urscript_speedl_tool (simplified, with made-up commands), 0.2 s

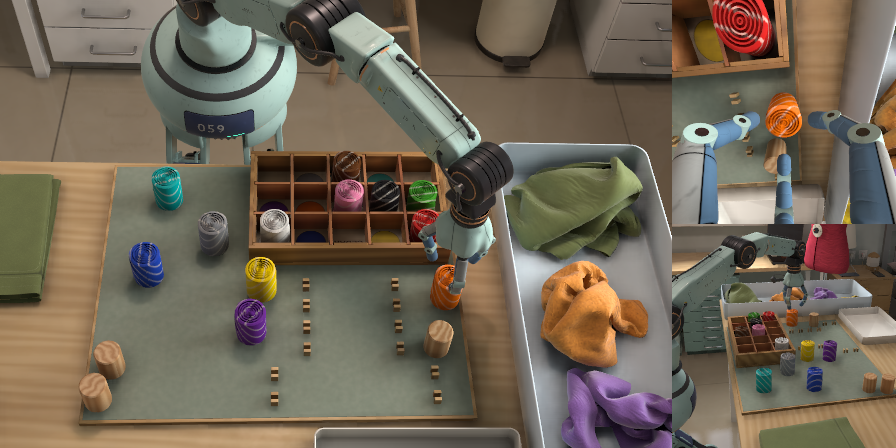R 261 1268 836, 0 100 0, 84 0 -54, 63, tips 0 -40 146, 34 19 146, -34 20 146. Base. Camera 2206, 4 81 59, 100 -5 0

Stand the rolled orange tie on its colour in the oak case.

speedl(in_tool([-0.001, 0.000, 0.073, -0.01, -0.04, 0.00]), a=5)
rq_move(142)
set_thumb([0.000, 0.000, 0.000])
set_index([0.000, 0.000, 0.000])
set_middle([0.000, 0.000, 0.000])
set_base([0.000, 0.000, 0.00])
